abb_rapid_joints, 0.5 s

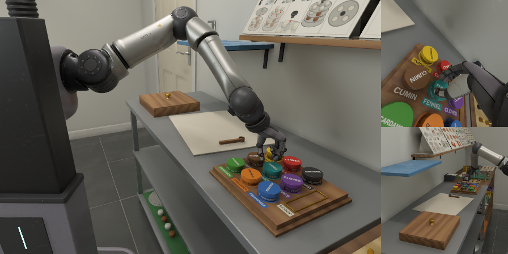R joints 149 53 -101 100 -72 45 78, -2 -648 70, 0 0 -100, 20 -98 0, 24, tips 13 22 105, 20 58 106, 5 58 106, -8 34 56. Torso joints 708. Base. Camera -619 -427 416, 92 1 -38, 1 -100 0
MoveAbsJ [149.1,53.4,-101.0,99.6,-71.5,44.8,78.2], vmax, fine, tool0;
g_MoveTo 24.1;
Set_thumb [12.9,21.7,104.7];
Set_index [19.8,58.3,105.9];
Set_middle [5.3,58.4,105.9];
Set_ring [-8.3,33.8,56.0];
Set_torso [708.1];
Set_base [0.0,0.0,0.0];

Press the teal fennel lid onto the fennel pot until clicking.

MoveAbsJ [150.1,60.8,-101.9,93.1,-70.1,45.3,77.3], vmax, fine, tool0;
Set_thumb [12.7,21.3,104.6];
Set_index [19.1,57.7,105.5];
Set_middle [5.3,58.0,106.0];
Set_ring [-8.3,33.8,56.2];
Set_base [0.0,0.1,0.0];
